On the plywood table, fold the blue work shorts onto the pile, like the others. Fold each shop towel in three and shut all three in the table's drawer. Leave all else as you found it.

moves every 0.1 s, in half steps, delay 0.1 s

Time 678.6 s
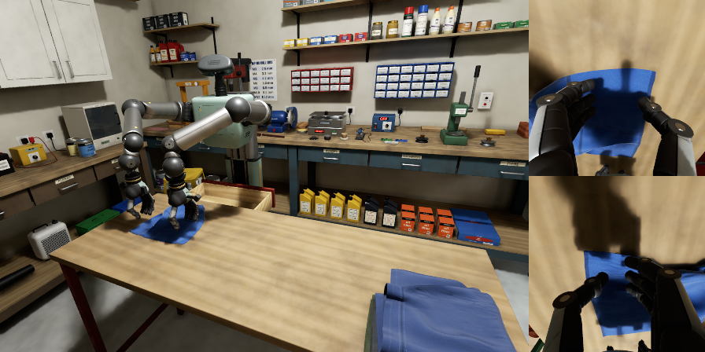C522 R361644515500600500542500591023t500479645i523520647m500520647r477520647e345543583 L415645492500600500458500409063t500541645i523460647m500460647r477461647e474542527

R510502524 L512504528
R506500516 L508502520
R504500510 L504500512
hold
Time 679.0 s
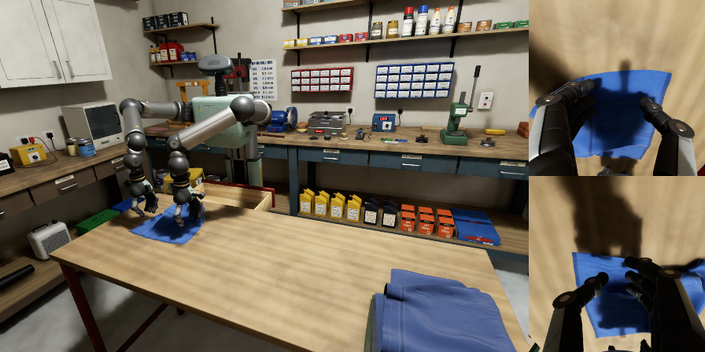C522 R363644520500600500542500591023t500479645i523520647m500520647r477520647e342543585 L417646498500600500458500409064t500542645i523460647m500460647r477460646e478541526

hold
R504504504500506500500t500498500i500502500m500502500r500502499 L502502504500494500500
R510508508500510500500t500495500i500505500m500505500r500505499 L502506506500490500500
R512510508500512500500t500492500i500508500m500508500r500508500 L502510506500488502500
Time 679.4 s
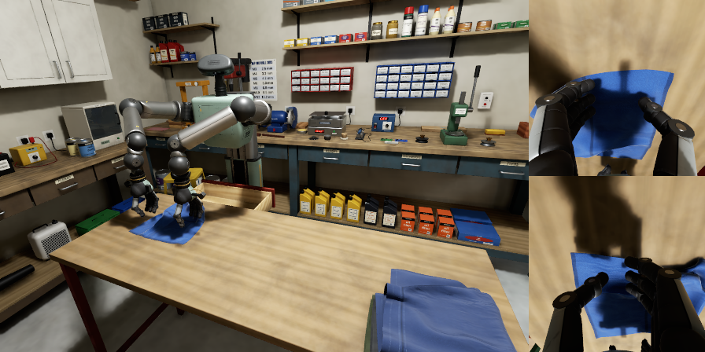C522 R363645520500600500543500590024t500478645i523520647m500520647r477520647e342543585 L417646499500600500460500408064t500542645i523460647m500460647r477460646e479542526

R512508506498512500500t500489500i500510500m500510500r500511500 L502510506500488502500
R512508506498512500500t500488500i500512500m500511500r500512500 L504510508500488500500
R512508508500514500500t500488500i500512500m500512500r500512500 L504508508500488500500
R512510508500514498500t500490500i500510500m500510500r500510500 L502508508500488500500
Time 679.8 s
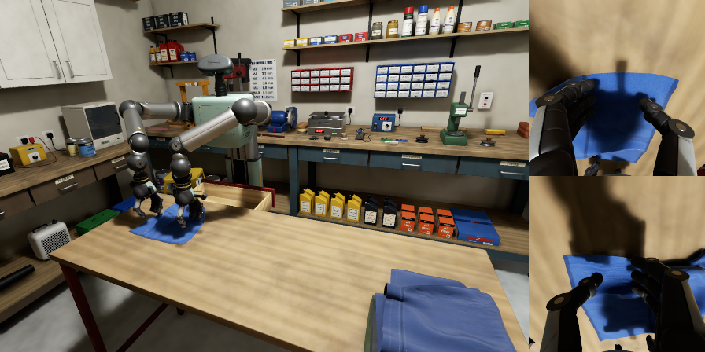C522 R366647521500600500551501586044t500468645i523530647m500530647r477531646e341545585 L418648500500600500468500405064t500542645i523460647m500460647r477460646e480544525

R512508506500512498500t500493500r500506500 L502508506500490500500
R506504506 L500504504500494500500
R502500504
hold
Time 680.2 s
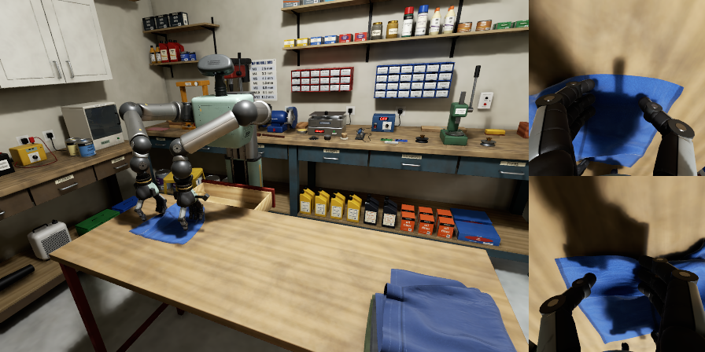C522 R368649522501600500558500581063t500459645i523540647m500540647r477540646e341547585 L418650500500600500475500403064t500542645i523460647m500460647r477460646e480545525

L502498504
hold
R500500502 L500500502
R502506502 L500506502
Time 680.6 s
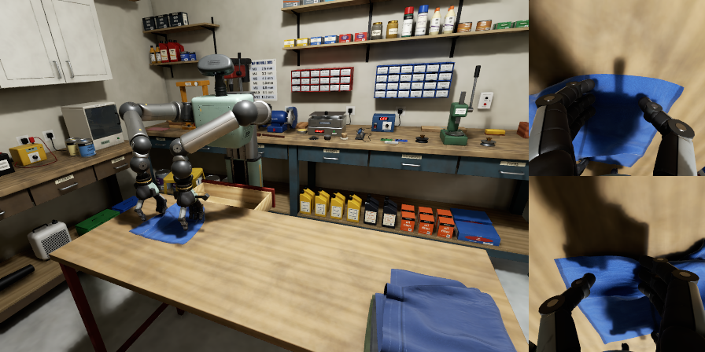C522 R368649522501600500558500582064t500458645i523540647m500540647r477540646e341547585 L418650501500600500475500403064t500542645i523460647m500460647r477460646e480545525

R504514502 L502514504
R504518502502500500500 L502516504
R504518502 L502516504502500498500
R504516502502500500500 L500516506
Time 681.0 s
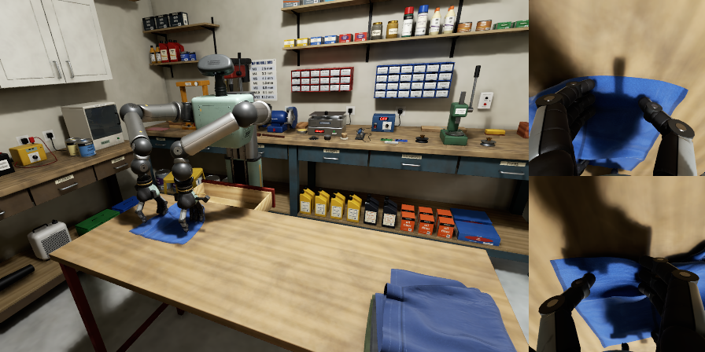C522 R368652522501600500558499582064t500458645i523540647m500540647r477540646e342548584 L418653501500600500475500403064t500542645i523460647m500460647r477460646e480547524

R504514502 L500516506
R504510502
hold
L502502502
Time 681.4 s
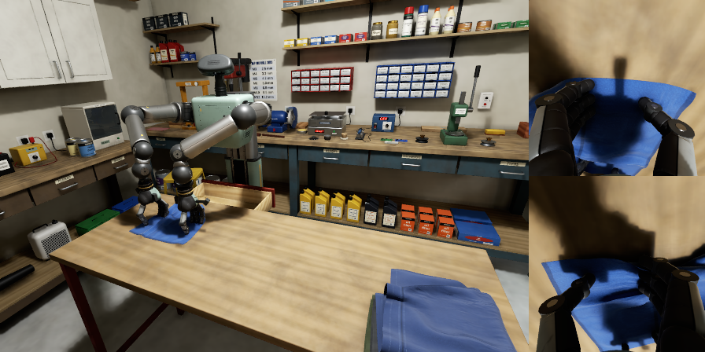C522 R369655522501600501558499582064t500458645i523540647m500540647r477540646e343550583 L418656501501600501475501403064t500542645i523460647m500460647r477460646e479549524

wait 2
Lt500501500i500500499
Rt500499501
R494502506502494500500r500501501 L502502500502504500500
R490502508502490498500 L504502500502510500500
R486502510502488498500 L504502498502512500500i500500501
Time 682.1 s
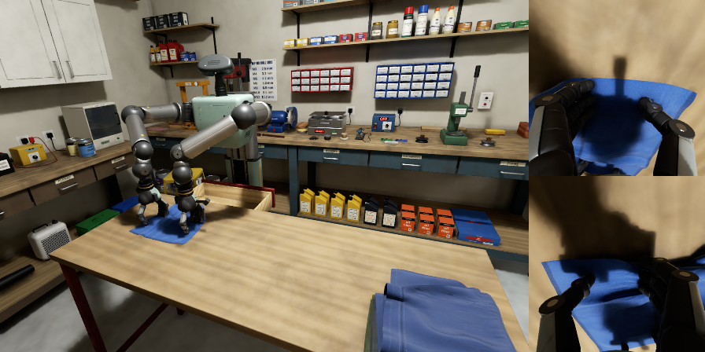C522 R369655522500600501557499582064t500458645i523540647m500540647r477540647e343550583 L418656501501600501474501403064t500542645i523460646m500460647r477460646e479549524

R484502510500488500500 L502502498502512500500
R484502510502486500500 L502502498502512500500
R484502510502486500500r500500499 L502502500502512500500
R484502510502488498500 L502502500502512500500
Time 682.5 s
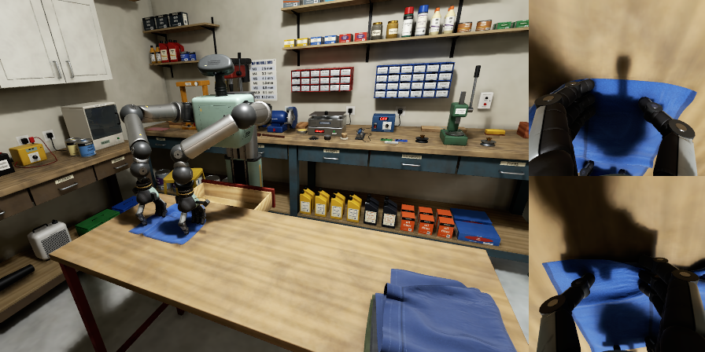C522 R366655523501600501548498587065t500458645i523540647m500540647r477541647e341549584 L419656501501600502466502406064t500542645i523459647m500460647r477460646e479548524

R486502510502488498500 L502502500502510500500
R490502508 L502502500500506500500
Lt500502501
Rt500500499
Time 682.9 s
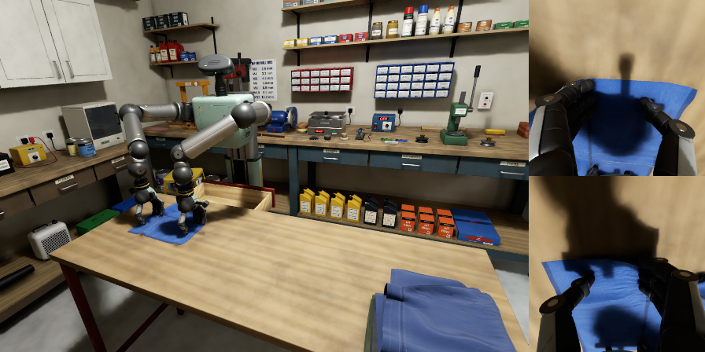C522 R363655524501600502541498591065t500457645i523540647m500540647r477541646e339549586 L419656500500600502460502409064t500542645i523459647m500460647r477460646e479548524

Li500500499
hold
R500492506 Lt500502500
R498482506t500501500
R500478502 Li500500501
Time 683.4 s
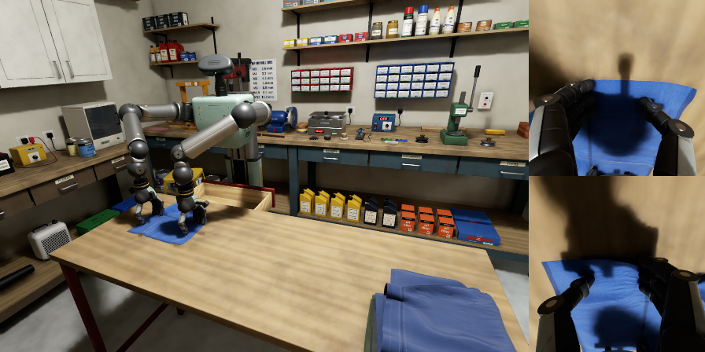C522 R363654525501600502541497591065t500457644i523540647m500540647r477541646e339548586 L419656500500600501459501409064t500542645i523460646m500460647r477460646e479548524

R504482500
R512488498
R518492494 Lt500502500
R514496496
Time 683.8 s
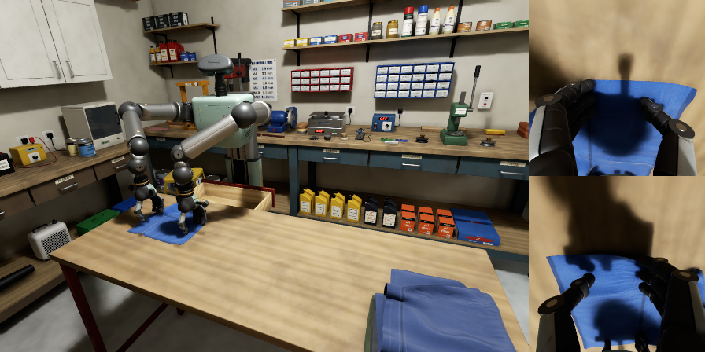C522 R365651524501600502541497591064t500458644i523540647m500540647r477541646e339546586 L419656500500600501459502409065t500542645i523460647m500460647r477460646e479548524

R506498500 Lt500502500
hold
hold
R502500498 L500494502502502498500i500500499
R504502494 L500488500504502498500
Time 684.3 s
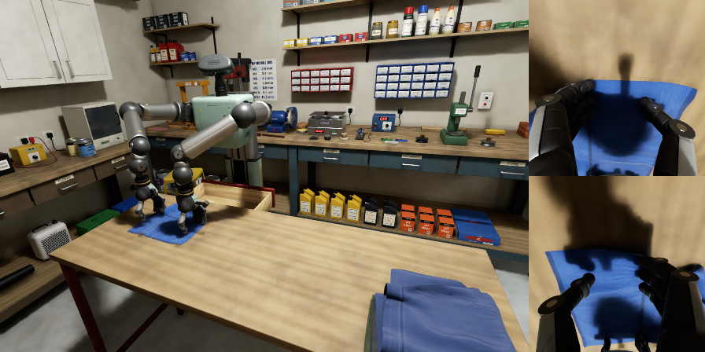C522 R366651524501600503542497591064t500458645i523540647m500540647r477541646e341546585 L419656500500600502459502409065t500543645i523460647m500460647r477460646e479548524

R504506496500498502500 L498488496t500501500
R504510498 L496494494t500499500
R504512500 L494500496i500500501
R500512502 L496504498
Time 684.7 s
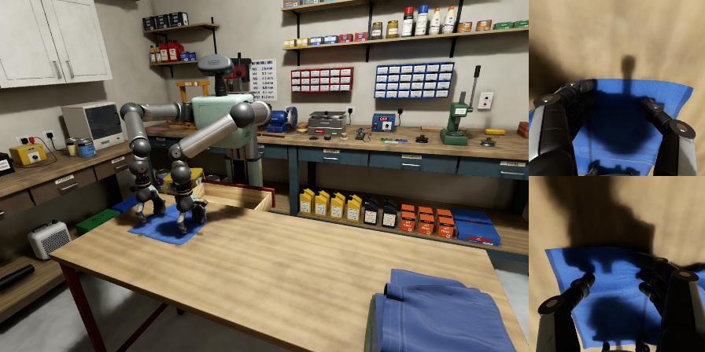C522 R367652522501600503541497591064t500458645i523540647m500540647r477541646e342548584 L419654499501600503459504409066t500544645i523460646m500460647r477460646e477547525

R500512502 L498510498
R500512502 L500512500
L502508502
L502508504
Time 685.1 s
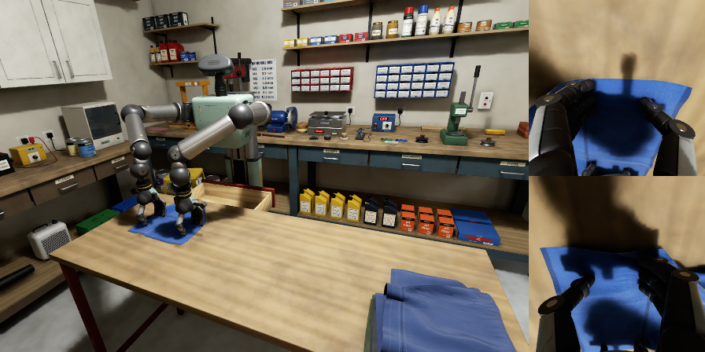C522 R367655522500600503541497591064t500458644i523540647m500540647r477541646e343549583 L418656498501600503459503409065t500542645i523460647m500460647r477460646e476548525

Rt500500501
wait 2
R500504502
hold
Li500500499
R500506502 Lt500501501
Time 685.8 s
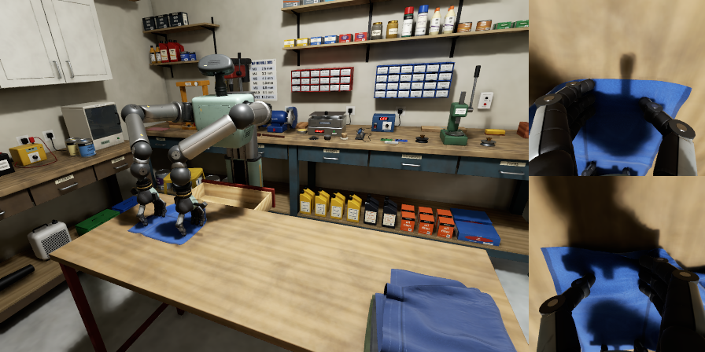C522 R367655522500600502541498591064t500459645i523540647m500540647r477541646e343549583 L418656498501600502459502409064t500542645i523460646m500460647r477460646e476548525

Rt500499500
Rt500501500i500499500m500499500r500498500 L502506504t500499501i500501500m500501500r500501500
Rt500503500i500498500m500498500 Lt500495500i500502500m500502500r500502500
R500504504t500509499i500495500m500496500r500496500 Lt500491499i500505500m500505500r500505500
R500504504t500514498i500493499m500493499r500493499 Lt500487498i500507500m500507499r500507499
Rt500515498i500492499m500493499r500493499 Lt500486498i500507500m500507499r500507499
Ri500492500m500493500r500493500 Li500506500m500506500r500506500
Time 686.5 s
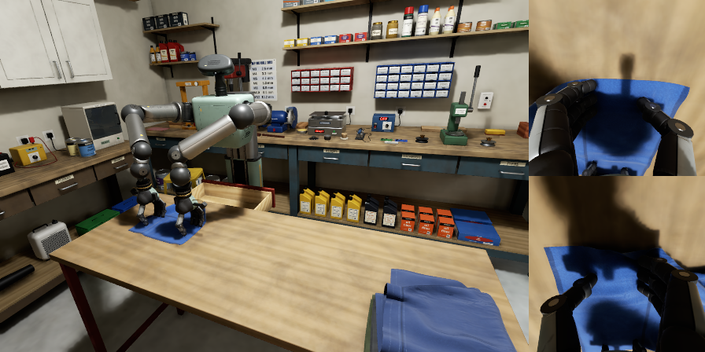C522 R367655522500600502541498591055t500464644i523538646m500536647r477537646e343549583 L418656498501600502459502409055t500537644i523464646m500464647r477464646e476548525

R502504504t500506500m500496500 Lt500494500m500504500r500504500
Rt500500501i500497500m500499500r500499500 L502506506t500499501i500502500m500501500r500501500
Rt500494501i500501500m500503500r500502500 Lt500505501i500499500m500497500r500497500
Rt500490502i500504501m500504501r500504501 Lt500509502i500497501m500495501r500495501
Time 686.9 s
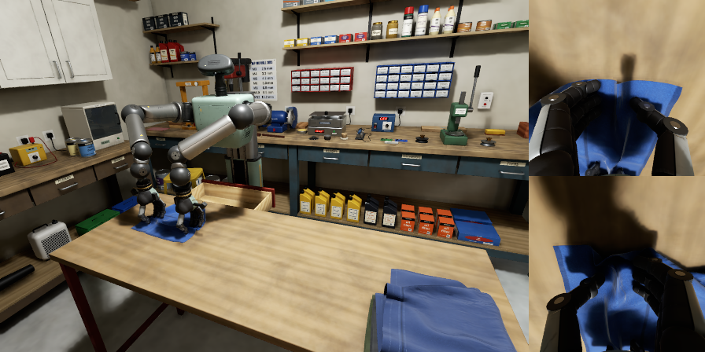C522 R367655522500600502541498591039t500473643i523531646m500531646r477531646e343550583 L418656498501600503459503409041t500528643i523468646m500469646r477470646e476549525

Rt500489502m500504501r500504501 Lt500509502i500496501
Rt500489502i500504501 Lt500510502m500498500
Rt500490501 Lt500510502i500497500r500499500
Rt500491501 Lt500510502i500497500
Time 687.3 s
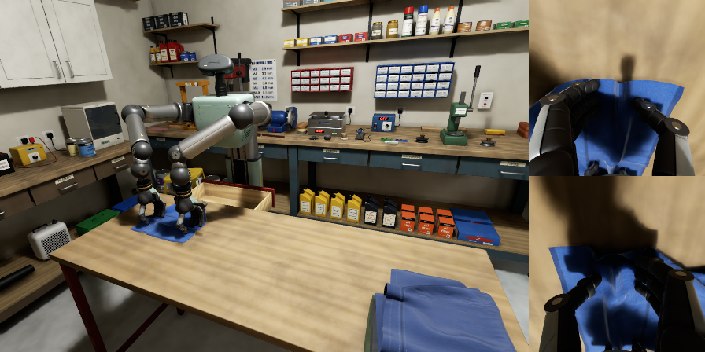C522 R367655522500600502541498591049t500467644i523535647m500534647r477535647e343550583 L418656498501600503459503409049t500532644i523466647m500465647r477465647e476549525

Rt500494501i500499500m500499500r500499500 Lt500508502i500499500m500501500r500501500
Rt500498501 Lt500507501i500501500
Rt500506500i500497499m500496499r500497499 L502506502i500502500
R500506500t500512498i500494499m500494499r500494499 Li500502500r500501500
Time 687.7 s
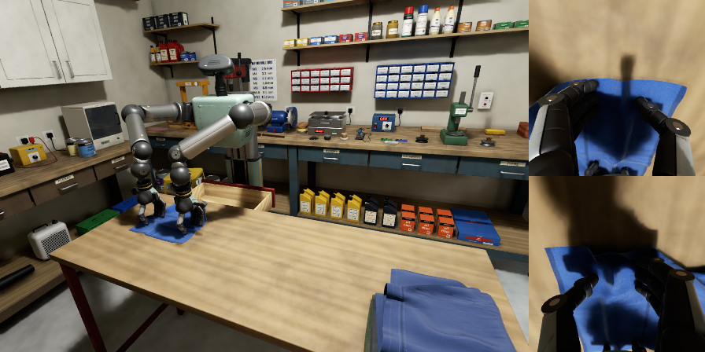C522 R367655522500600502541498591053t500463645i523535647m500534647r477535647e343550583 L418656498501600502459502409052t500535645i523464647m500466647r477465647e476548525

Rt500516497i500492499m500492499r500492499 Lt500501501m500502500r500502500
Rt500515497i500492499m500492499r500492499 Lt500499500m500501500
Rt500509498 Lt500492499i500504499m500504499r500504499
Rt500503501i500495500r500496500 Lt500486497i500508499m500507499r500507499
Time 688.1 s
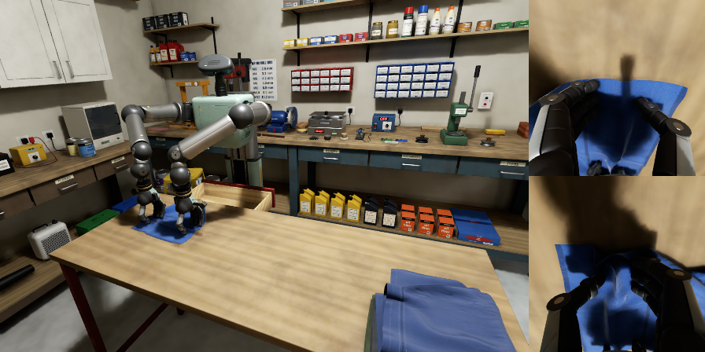C522 R367655522500600502541498591033t500476642i523529646m500527646r477527646e343550583 L417656498501600502459502409052t500536645i523466647m500467647r477467647e476548525

Lt500484497i500509499m500508499r500508499
Rt500497502i500499501m500500501r500500501 L502506506t500486497i500508499m500508499r500508499
R500504502t500493502i500502501m500503501r500503501 Lt500492499i500506499m500506499r500506499
Rt500490502i500504501m500506501r500505501 Lt500497501i500505500m500504500r500504500
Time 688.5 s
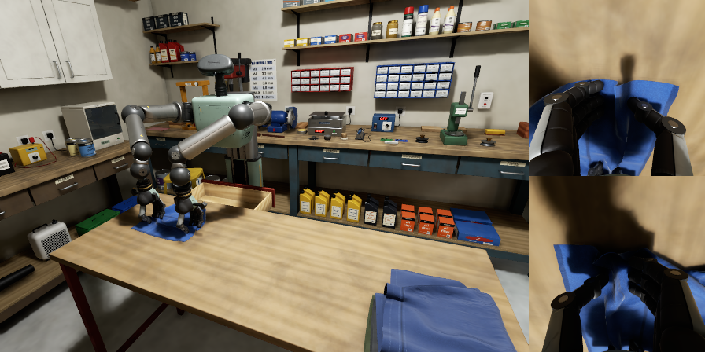C522 R367655522501600503541497591027t500479643i523525646m500524646r477524646e343550583 L418656498501600503459503409030t500522642i523473646m500475645r477475646e476549525

Rt500489502i500505501r500506501 L500506502t500501502i500503501
Rt500489502i500505501m500506501r500506501 Lt500503502m500501501
Rt500489502i500504501
Ri500504500m500503500r500504500
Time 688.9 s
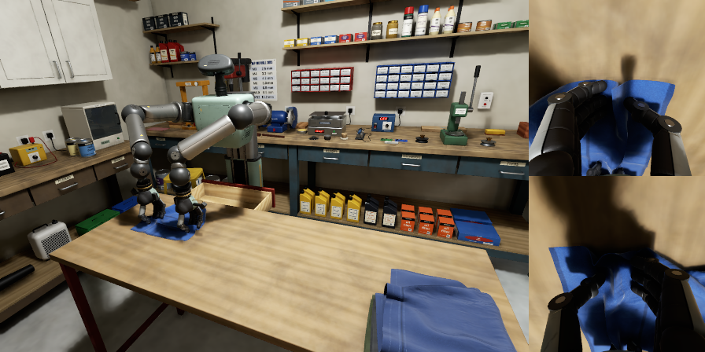C522 R367655522500600502541498591038t500473644i523529646m500529646r477529646e343550583 L417656498501600503459503409024t500519643i523477646m500478646r477478646e475549525

Ri500501500m500501500r500501500 Lr500500501
R500504500t500496501 Lt500505502i500499501m500499501r500499501
Rt500504500i500496500m500496500r500496500 Lt500508502i500496501m500495501r500496501
Rt500511498i500493499m500493499r500493499 Lt500510502i500494501m500494501r500494501
R500506502t500515496i500491498m500492498r500492498 Lt500511502m500493500r500493500
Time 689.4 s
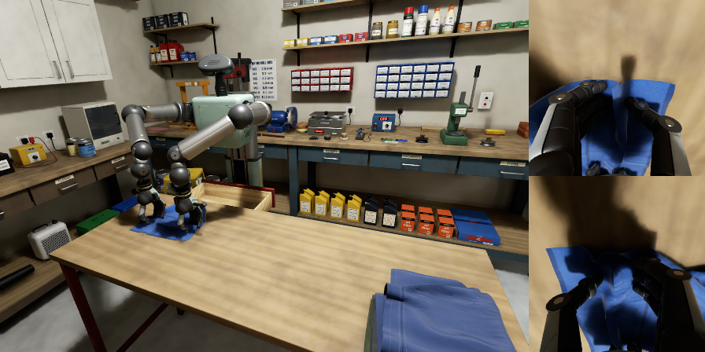C522 R367655522500600502541498591042t500471644i523530646m500530647r477530647e343550583 L417656498501600503459503409025t500520643i523477646m500478646r477478646e475549525

Rt500512497i500493499m500494499 L502506504t500511502i500494501m500494500r500494500
Rt500505499r500496500 Lt500511502m500495500r500495500
Rt500499501i500498501 L502506502t500511502i500496500m500499500r500499500
Rt500497502m500499501r500499501 Lt500510502i500497500
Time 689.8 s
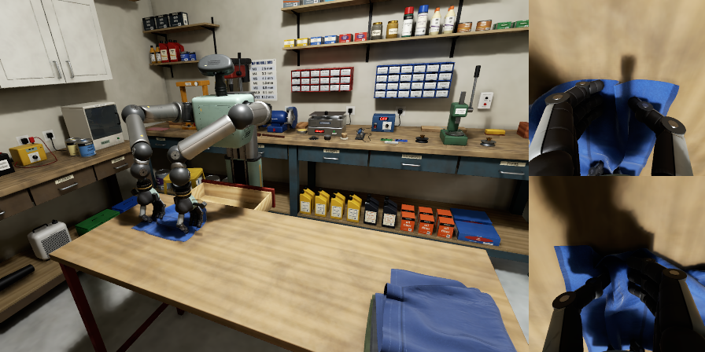C522 R367655522500600503541497591022t500483642i523523645m500523645r477523645e344550583 L417656499501600503459503409038t500526644i523472646m500471646r477471647e476549525

R500504502t500497502 Lt500509502r500501500
R500506502t500497502i500500501m500500501r500500501 L502506502t500504502i500501500m500501500r500502500
R500506500t500496502i500501501m500501501r500501501 Lt500500501i500501500
Rt500493502i500503501m500503501r500503501 Lt500493499i500504499m500504499r500504499
Rt500492501i500504500m500504500r500504500 Lt500487497i500507499m500507499r500507499
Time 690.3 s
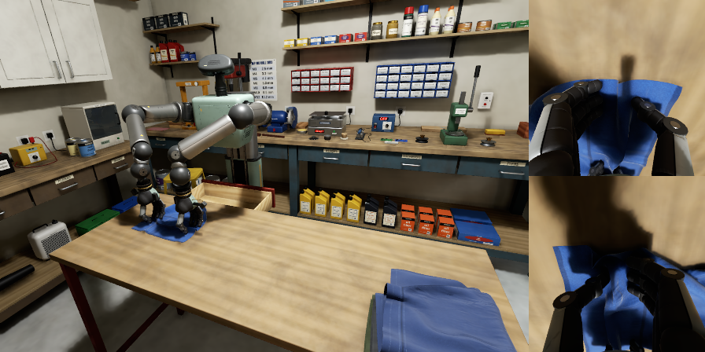C522 R367655522501600503541497591024t500481644i523522646m500522646r477522646e344550583 L417656498501600502459503409041t500530645i523471646m500471646r477472647e476548525

R500506502t500491501m500504500 Lt500485496i500508498m500508498r500508498
Rt500490502i500504501r500504501 Li500507499m500507499r500507499
R500504504t500490502i500504501m500503501 L502504504t500495500m500504500
Rt500490502m500503501r500503501 Lt500500502i500502501r500501501
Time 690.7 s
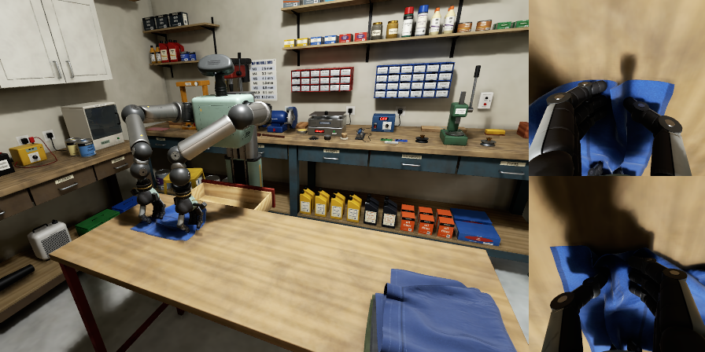C522 R367655522500600503541498591030t500477643i523525646m500525646r477525646e343550583 L417656498501600503459503409021t500517641i523478645m500479645r477479645e476549525

R500504502t500491502i500503501m500501501 L500504502t500503502
L500506502t500503502m500500501r500500501
Rt500493501 Lt500504502i500501501
Rt500494501
Rt500498501i500499500m500498500r500498500 Lt500504502i500500501
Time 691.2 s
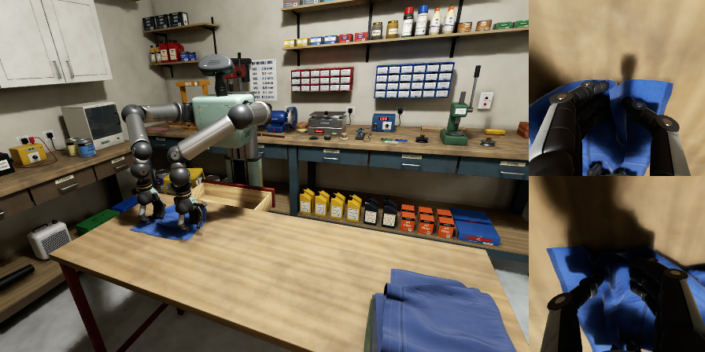C522 R367655522500600502541498591038t500471645i523528647m500527647r477527647e343550583 L417656499501600503459504409018t500516642i523480645m500481646r477481646e475549525

Rt500502500i500498500 Lt500506502i500499501m500498501r500498501
Rt500509498i500495499m500495499r500495499 Lt500508502i500497501m500496501r500496501
R500506502t500515496i500492498m500492498r500493498 L500506502t500510503i500496501m500495501r500494501
Rt500516496i500491498m500491498r500492498 Lt500510502i500496500m500495500
Rt500510498 Lt500510502i500496501m500495500r500495500
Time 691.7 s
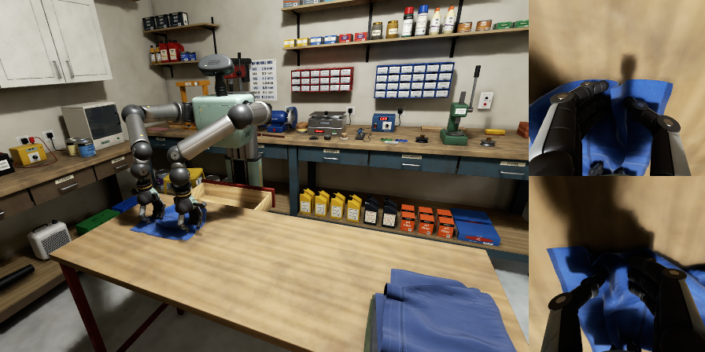C522 R367655522500600502541498591028t500476643i523524646m500522646r477523646e343550583 L417656498501600503459504409023t500519643i523479646m500479646r477479647e475549525

Rt500503500i500496500r500497500 L502506502t500510502i500496501
R500504500t500499502m500498501 Lt500510503m500499501r500497500
Rt500497502i500499501m500499501r500499501 Lt500510503i500497501m500501500r500499500
R500506502t500496502i500500501m500500501r500500501 Lt500510503m500501500r500501500
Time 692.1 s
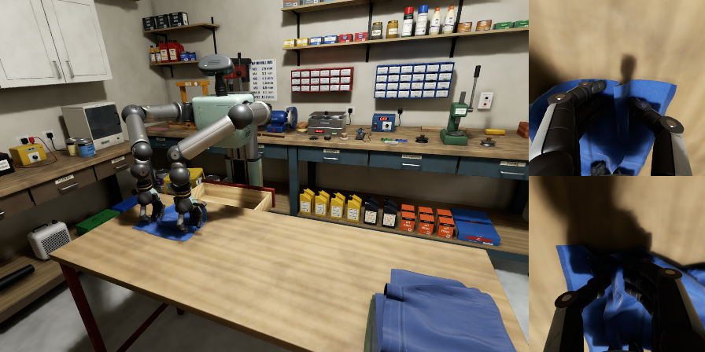C522 R367655522501600503541497591014t500485642i523518645m500517645r477518645e344550583 L417656498501600503459503409032t500524644i523476646m500474647r477474647e476549525

Lt500504502i500501500m500502500r500502500
R500506500t500496501i500501501m500502501r500501501 Lt500499500i500502499
Rt500494502i500504501m500505501r500504501 L500506502t500492498i500506499m500505499r500504499
Rt500493502i500505501m500507501r500505501 Lt500487496i500508498m500507498r500507498
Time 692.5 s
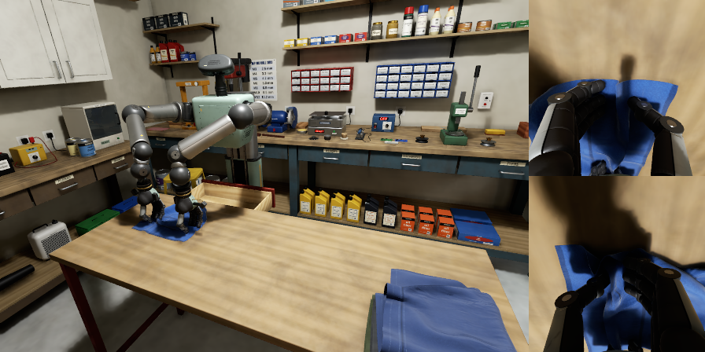C522 R367655522501600503541497591015t500483643i523518645m500516646r477518646e344550583 L417656498501600503459503409031t500525645i523475647m500476647r477475647e476549525

R502506502t500493502i500505501r500505501 L502506504
R502504504t500492502i500505501m500506501r500505501 Lt500493498
Rt500491502m500505501 L502504502t500499501i500502501r500501501
Rt500491502i500504501m500504501r500504501 L502504502t500503502i500500501m500500501
